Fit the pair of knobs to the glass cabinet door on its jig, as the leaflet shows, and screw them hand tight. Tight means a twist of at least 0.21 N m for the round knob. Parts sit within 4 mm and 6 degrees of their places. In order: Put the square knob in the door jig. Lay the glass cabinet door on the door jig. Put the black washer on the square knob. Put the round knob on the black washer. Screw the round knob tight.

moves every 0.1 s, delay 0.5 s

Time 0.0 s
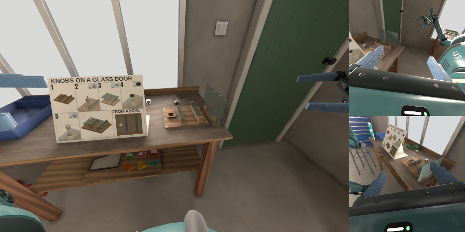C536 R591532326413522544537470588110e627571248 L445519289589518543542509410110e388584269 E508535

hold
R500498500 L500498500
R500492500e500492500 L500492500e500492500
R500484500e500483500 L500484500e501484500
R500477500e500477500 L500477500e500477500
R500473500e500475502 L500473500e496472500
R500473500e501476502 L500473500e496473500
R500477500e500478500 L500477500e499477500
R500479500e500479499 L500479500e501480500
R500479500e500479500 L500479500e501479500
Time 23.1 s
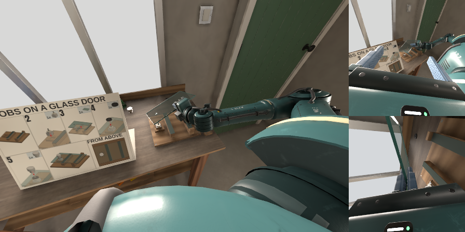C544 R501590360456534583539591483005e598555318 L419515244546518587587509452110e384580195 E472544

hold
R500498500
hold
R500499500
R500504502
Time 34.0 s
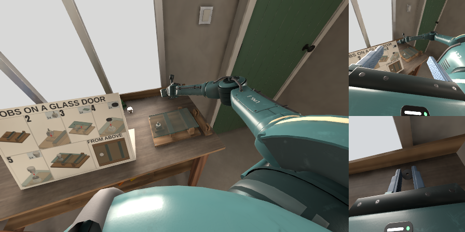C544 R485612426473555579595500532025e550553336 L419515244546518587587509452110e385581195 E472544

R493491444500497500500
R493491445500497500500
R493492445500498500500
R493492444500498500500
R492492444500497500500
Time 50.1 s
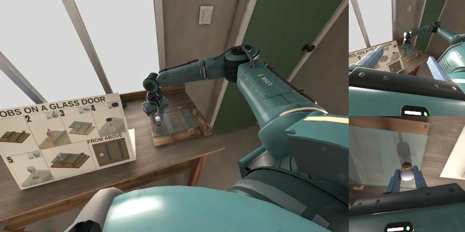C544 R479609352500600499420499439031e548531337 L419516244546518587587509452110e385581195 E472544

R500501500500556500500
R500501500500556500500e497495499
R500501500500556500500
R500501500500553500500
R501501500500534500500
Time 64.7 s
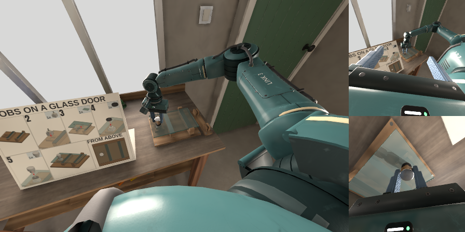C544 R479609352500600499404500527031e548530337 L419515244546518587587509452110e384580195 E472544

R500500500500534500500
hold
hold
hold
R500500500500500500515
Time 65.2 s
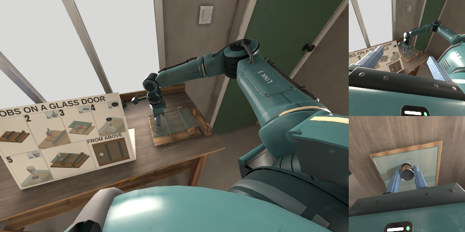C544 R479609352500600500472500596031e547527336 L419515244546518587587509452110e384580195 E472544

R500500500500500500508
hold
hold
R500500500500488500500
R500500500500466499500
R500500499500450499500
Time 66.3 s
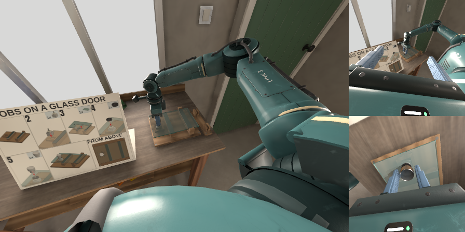C544 R479610352500600500471500596039e546527336 L419515244546518587587509452110e384580195 E472544

R500500500500444500500
R500500500499444499500e502503500
R500500500500444499500
R500500500500444499500
R500500500500443500500e502501500
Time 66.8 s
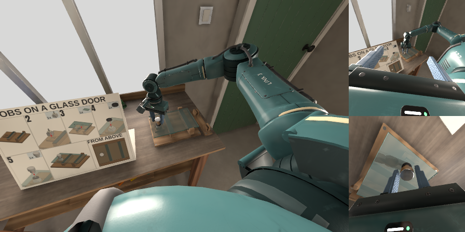C544 R479610352500600500403501526039e548530336 L419516244546518587587509452110e385581195 E472544

R500500500499443500500
R500500500500443499500
R500501500500444499500
R500500500500444500500e502501500
R500500500499444500500
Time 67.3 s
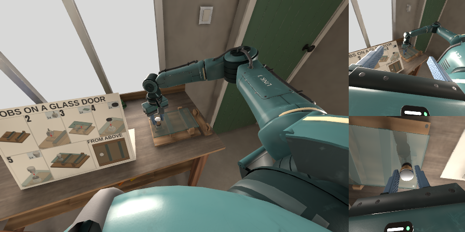C544 R479610352501600500428500431039e548532337 L419515244546518587587509452110e385581195 E472544

R500500500500443499500
R500500500500444499500e500502500
R500500500500444500500
R499499500500444500500e500500500
R500500500500443500500
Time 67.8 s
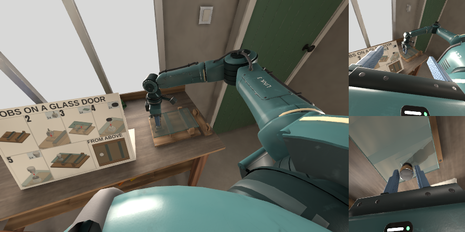C544 R479610352500600500511500401039e549533337 L419515244546518587587509452110e385581195 E472544

R500500500500443499500
R500501500500456499500
R500500500500478500500
Re500497500
R500500500500499500500
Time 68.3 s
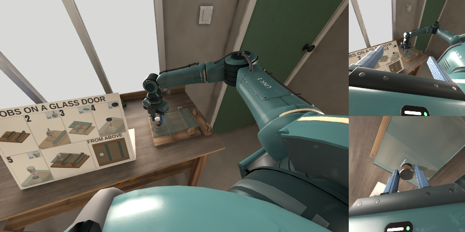C544 R479610352500600500594500467039e549534337 L419515244546518587587509452110e384580195 E472544

hold
hold
R500500500500501500481
hold
hold
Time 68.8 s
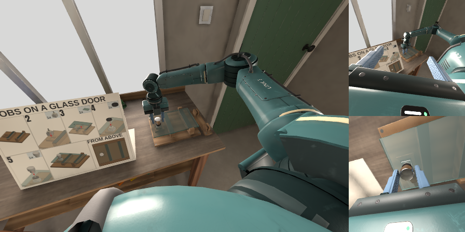C544 R479610352500600500596500527039e550535337 L419515244546518587587509452110e385581195 E472544

R500500500
hold
hold
R500500500500512500500
R500500500500534500500
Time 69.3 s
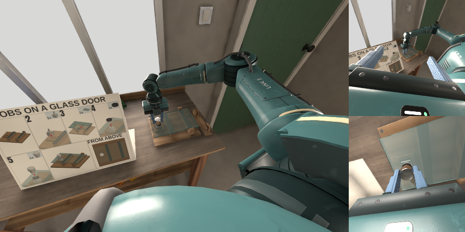C544 R479610352500600500596500527031e549535337 L419516244546518587587509452110e385581195 E472544

R500500500500550500500e498499500
R500500500500555501500
R500500500500556501500e499497500
R500500500500557500500
R500500500500557500500e497496500
R500500500501556501500
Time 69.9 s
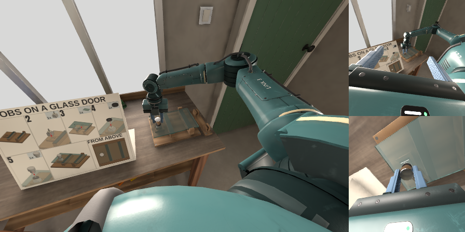C544 R479610352500600500600500506031e549535337 L419516244546518587587509452110e385581195 E472544

R500500500501556501500
R500500500501557500500e498498500
R500500500500557500500
R500500500501556500500e499494499
R500500500501557501500
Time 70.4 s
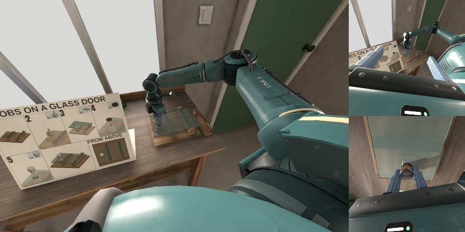C544 R479610352501600499549499413031e549534337 L419515244546518587587509452110e385581195 E472544

R500500500501557500500
R500500500500556500500e498496500
R500500500500556500500
R500500500501557500500e498493499
R500500500501557500500
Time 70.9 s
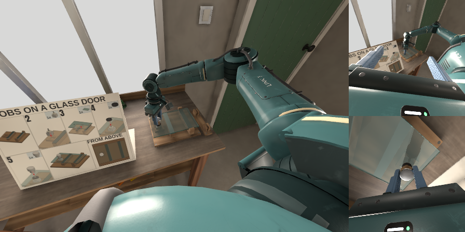C544 R479609352500600499451500413031e548532337 L419515244546518587587509452110e384580195 E472544

R500500500500556500500
R500500500500556500500e497497500
R500500500500556500500
R500500500501556500500e498493499
R500500500501557500500
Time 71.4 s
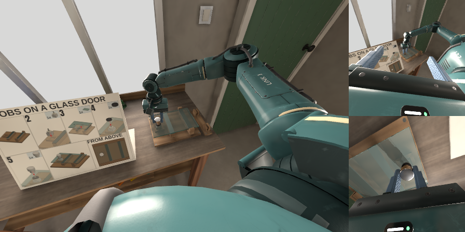C544 R479609352500600500400500497031e548530337 L419515244546518587587509452110e385580195 E472544

R500500500500557501500
R500500500500545501500e500495499
R500500500500522500500
R500500500500506500500
hold
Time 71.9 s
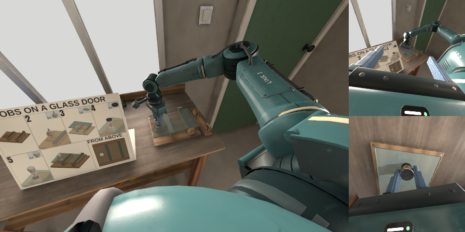C544 R479610352501600500445500583031e547529336 L419515244546518587587509452110e385581195 E472544

hold
R500500500500500500514
R500500500500500500508
hold
hold
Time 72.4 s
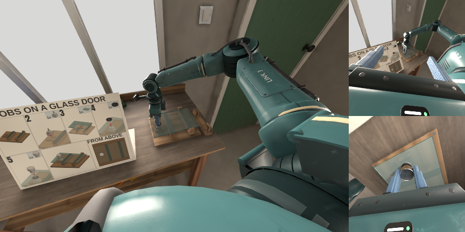C544 R479610352500600499493501600031e546527336 L419515244546518587587509452110e385580195 E472544

R500500500500487500500
R500500500500466500500
R500500500500450499500
R500500500500444499500e501502500
R500500500500444500500
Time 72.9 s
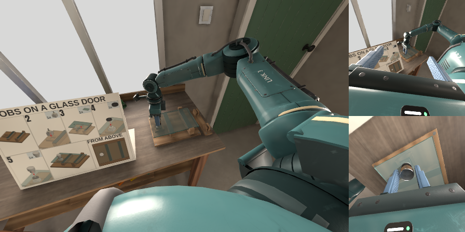C544 R479610352500600499493501600039e546527336 L419515244546518587587509452110e384580195 E472544

R500500500500444500500
R500501500499444499500e500505501
R500500500500443499500
R500500499500443500500
R500500500499444500500e502503500
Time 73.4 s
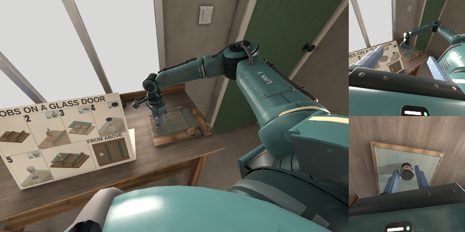C544 R479610352501600500436501577039e547528336 L419515244546518587587509452110e384580195 E472544

R500500500499444499500
R500500500500444499500
R500500500500443499500e501502500
R500500500500443500500
R500500500500444500500
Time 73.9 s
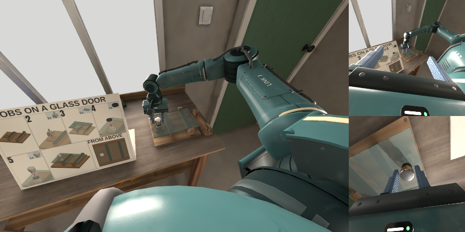C544 R479610352500600500403500475039e548531337 L419516244546518587587509452110e385581195 E472544

R500500500500444499500e501502500
R500500500500444499500
R499500500499443499500e499501500
R500500500499443499500
R500500500500444500500
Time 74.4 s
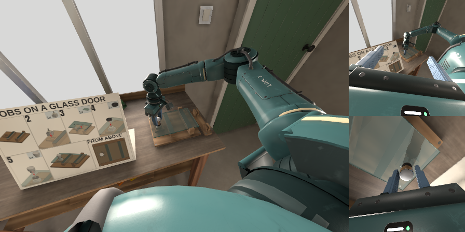C544 R479610352500600500471500404039e549532337 L419515244546518587587509452110e385580195 E472544

R500501500500444500500e502502500
R500500500500443500500
R500500500500443499500
R500500500500444499500e500501500
R500500500500456500500
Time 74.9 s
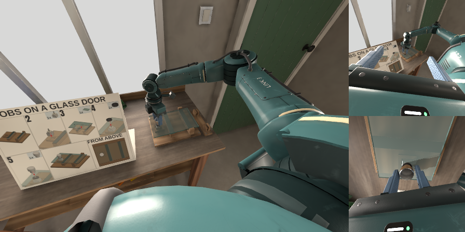C544 R479610352501600500567499426039e549534337 L419516244546518587587509452110e385581195 E472544

R500500500500477500500
hold
hold
hold
R500500500499501500481
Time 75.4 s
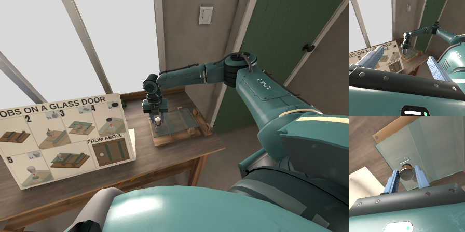C544 R479610352501600500599499516039e549535337 L419516244546518587587509452110e385581195 E472544

hold
R500500500500500500500
hold
hold
hold
R500500500500512500500
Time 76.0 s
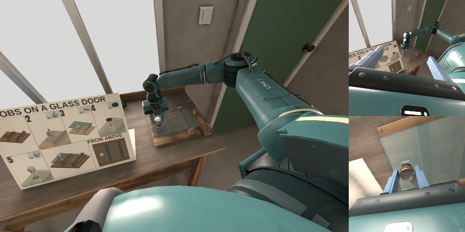C544 R479610352500600500596500528038e549536337 L419516244546518587587509452110e385581195 E472544

R500500500500534500500e498498500
R500500500500550500500
R500500500501556501500e499496500
R500500500501557501500
R500500500500556501500
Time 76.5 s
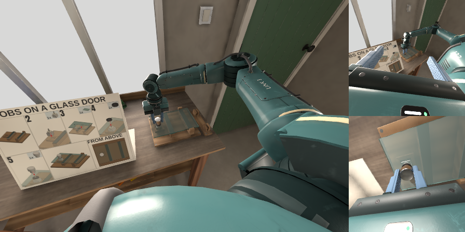C544 R479610352500600500596500528031e549536337 L419516244546518587587509452110e385581195 E472544

R500500500500556500500e497498500
R500500500500557500500
R500500500501557501500e499497500
R500500500501557501500
R500500500501556501500e498496500
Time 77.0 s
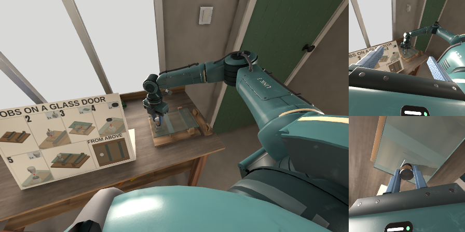C544 R479610352500600500580500439031e549534337 L419516244546518587587509452110e385581195 E472544

R500500500500556501500
R500500500501556500500e499494499
R500500500501557500500
R500500500501557500500
R500500500501557500500e498496500
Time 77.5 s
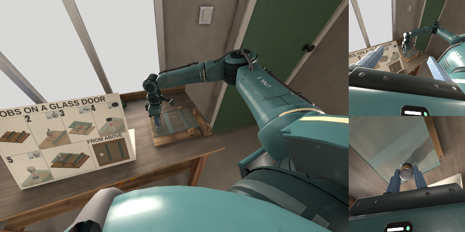C544 R479610352500600499490499401031e549533337 L419515244546518587587509452110e385581195 E472544

R500500500500556500500
R500500500500556500500e497496500
R500500499500557500500
R500500499500557500500e498494499
R500500499500556500500
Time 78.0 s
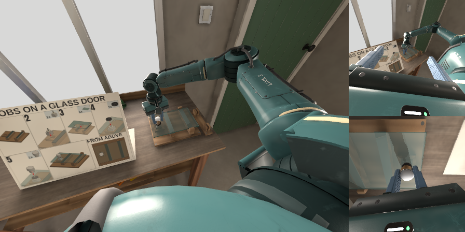C544 R479609352500600500415500448031e548531337 L419515244546518587587509452110e384580194 E472544

R500500499500556500500
R500500500501557500500e498494499
R501500500501558500500
R501500500500546500500
R501500500500524500500
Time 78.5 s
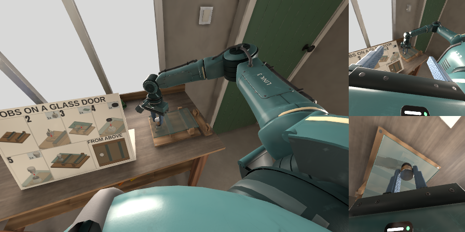C544 R479610352500600499416500555031e547530337 L419516244546518587587509452110e385581195 E472544

R501500500500508500500
hold
hold
R500500500500501500515
hold
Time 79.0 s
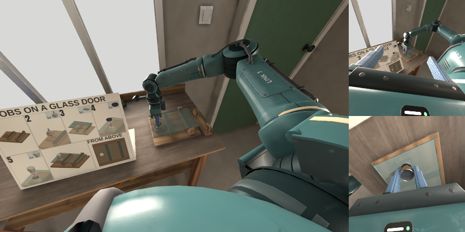C544 R479610352500600500486500599031e547528336 L419515244546518587587509452110e385580195 E472544

hold
R500500500
hold
hold
R501478500500500502500
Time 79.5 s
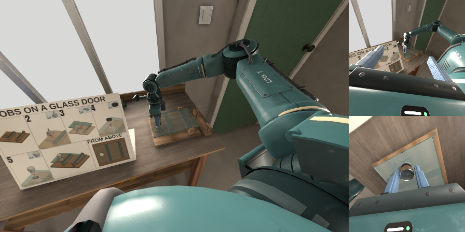C544 R479610352500600500492500600036e547528336 L419515244546518587587509452110e385581195 E472544

R502458500500500505504e517478496
R503456500501500511500
R505469499501499515503
R506479500501499518500
R506483500501500519503
R507485499500500519500
R507485499500500519500
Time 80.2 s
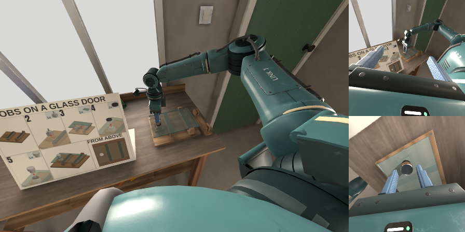C544 R479601352497600500493500600049e550523335 L419515244546518587587509452110e385581195 E472544

R507486499501500519500
R507486499501500519505
R507485500501500520500
R507486500501500518500
R504491500501499511500
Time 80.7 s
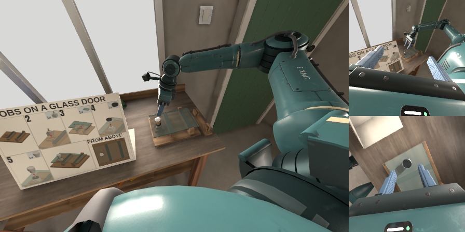C544 R482589352466594502493496600055e572523332 L419515244546518587587509452110e385580195 E472544

R501497500500499504500
hold
hold
hold
hold
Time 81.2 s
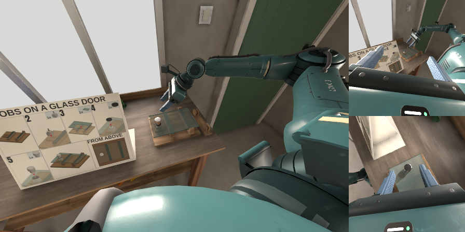C544 R486581352436577503496492600060e591531324 L419515244546518587587509452110e384580195 E472544

hold
hold
hold
hold
hold
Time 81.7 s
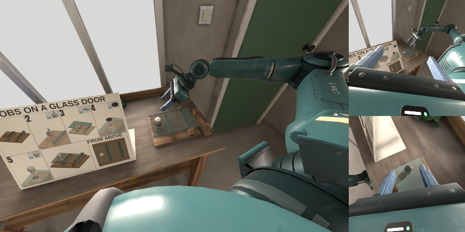C544 R486581352433575503495492600060e593532324 L419515244546518587587509452110e384580195 E472544

hold
hold
hold
hold
hold
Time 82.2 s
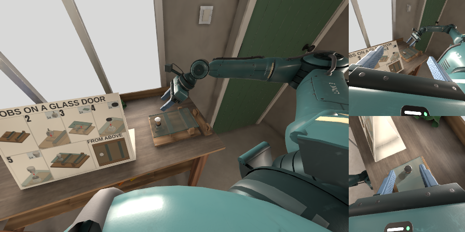C544 R486581352434575503495492600060e593531324 L419515244546518587587509452110e385580195 E472544

done
